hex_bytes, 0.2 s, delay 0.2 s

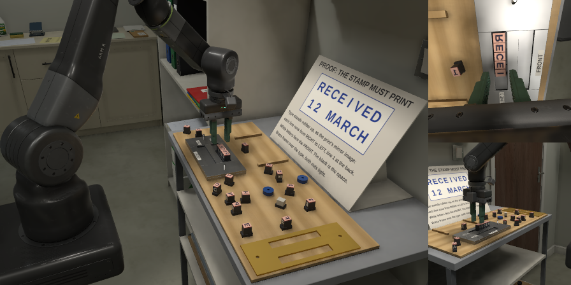R 18 487 963, 0 100 1, -93 0 -36, 30. Base. Camera 554, 0 46 89, 100 0 0

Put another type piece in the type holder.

9DE7C58027F47FE374B96800800800
